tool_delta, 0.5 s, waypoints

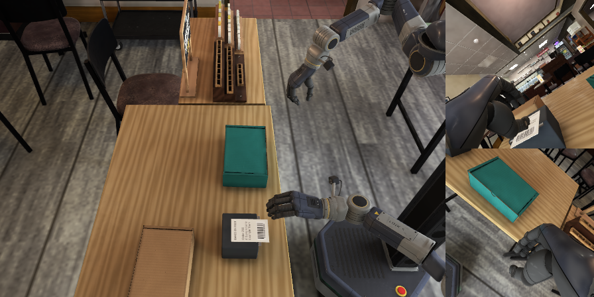R 304 874 987, 29 95 -10, -95 28 -15, 24, tips 15 27 125, 21 66 126, 4 66 125, -12 67 122, -28 69 109. L 156 909 536, -79 62 2, 62 79 -2, 24, tips 14 -28 124, 21 -66 125, 4 -67 125, -13 -67 122, -28 -69 109. Base. Camera 1843, 0 76 65, 100 0 0

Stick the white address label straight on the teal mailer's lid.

R500500500500500500501t500500500i500500500m500499500r500500500l500500500 L500500500500500500501t500500500i500500500m500500500l500500500 B455535510
